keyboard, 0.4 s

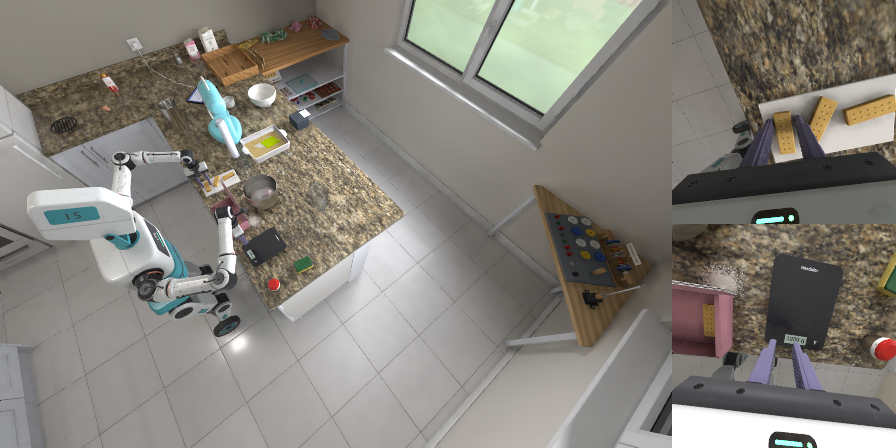R -488 1251 585, 5 100 -5, 62 -7 -79, 30. L -846 1354 1040, 0 100 0, 88 0 48, 39. Base. Camera 1378, 1 88 48, 100 -1 0

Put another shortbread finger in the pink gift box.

L> s1 x3
